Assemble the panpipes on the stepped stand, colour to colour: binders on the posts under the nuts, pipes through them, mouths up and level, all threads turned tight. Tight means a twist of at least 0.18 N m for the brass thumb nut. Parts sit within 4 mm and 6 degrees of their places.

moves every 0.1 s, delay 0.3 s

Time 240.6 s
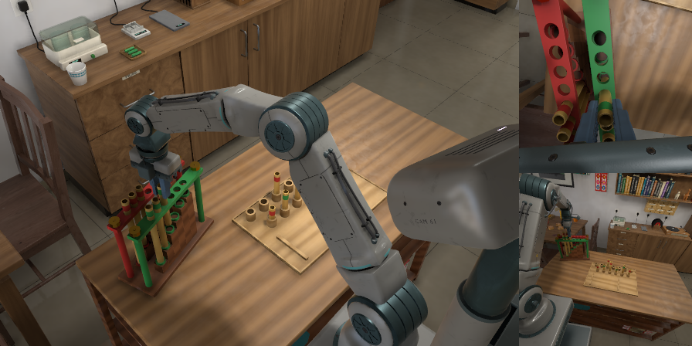C543 R442719461500600500588500453017e514632419

hold
hold
R500501500500500500510
hold
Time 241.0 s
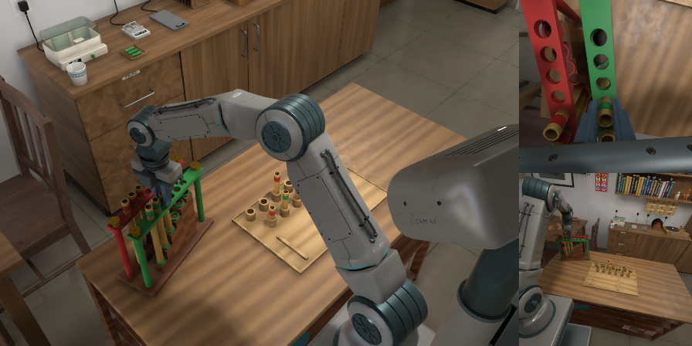C543 R442722461500600500588500453017e514632420

hold
hold
R500493499
R500482500
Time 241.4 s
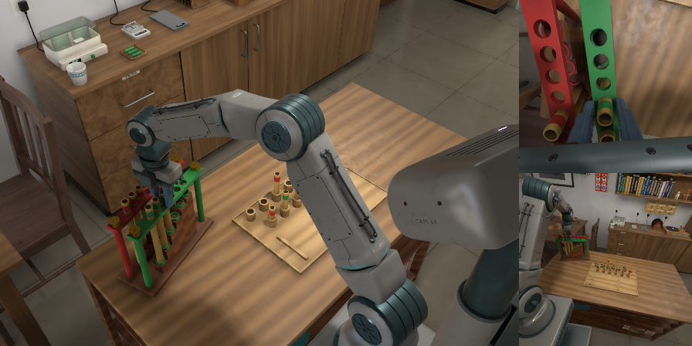C543 R442722461500600500588500453027e514633420

R502472501500500500505
R507466503
R516472509
R529488516
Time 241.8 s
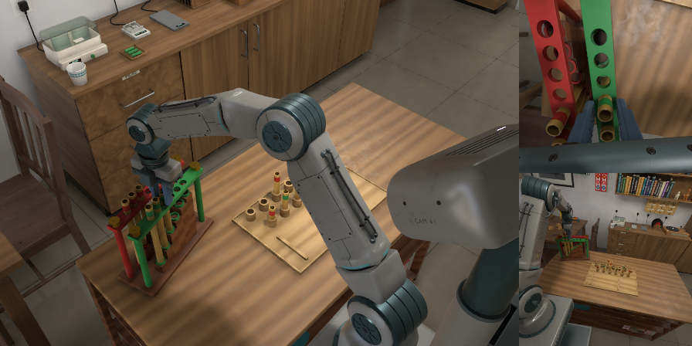C543 R443716461500600500588501453031e515631418

R539503522
R545511524500500500500
R546512525
R547513525
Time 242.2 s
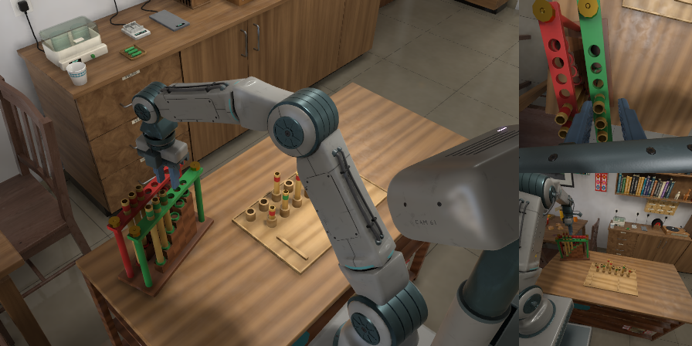C543 R451709466500600500588500453032e522626418

R547513525
R547513525
R546513525
R546513525
